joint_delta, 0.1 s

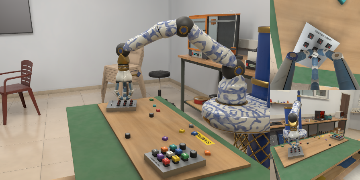R joints 7 44 -25 75 20 64 -106, 579 -208 74, 1 0 -100, 31 95 0, 17, tips 0 -15 146, 14 9 146, -15 9 146. Torso joints 495. Base. Camera 892 1092 462, -27 -93 -25, -96 28 -4

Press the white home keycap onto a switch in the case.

R512503509507514489491485t500503499i491498496m508498497 B500500500
